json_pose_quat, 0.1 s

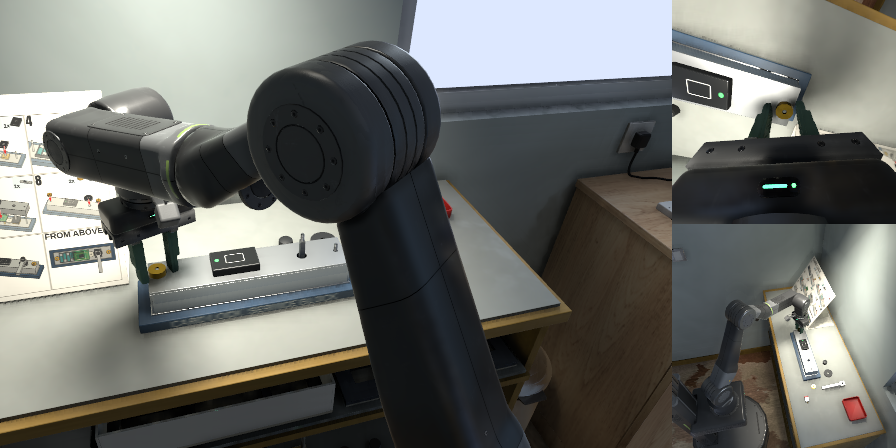R 562 287 87, 0 0 -100, -37 93 0, 34. Base. Camera -51 255 587, 76 -29 -58, -31 -95 7
{"arm": {"position": [0.562, 0.287, 0.087], "rotation": [0.001, 0.189, -0.982, -0.001], "gripper": 0.034}, "base": [0.000, 0.000, 0.000]}

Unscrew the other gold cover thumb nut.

{"arm": {"position": [0.563, 0.288, 0.087], "rotation": [0.000, 0.031, -1.000, 0.000]}}
